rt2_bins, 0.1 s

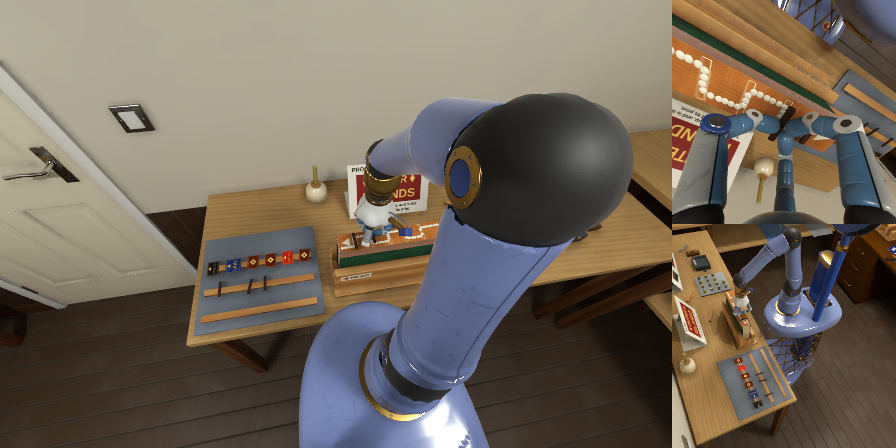R 372 -18 1023, -1 0 -100, 2 100 0, 6, tips 0 -14 132, 8 6 131, -7 6 131. Base. Head -10 54. Camera 12 138 1596, 58 -10 -81, -18 -98 0

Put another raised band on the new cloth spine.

0 128 128 125 128 128 128 255 128 128 128 128 128 128 128 128 128 128 128 128 128 128
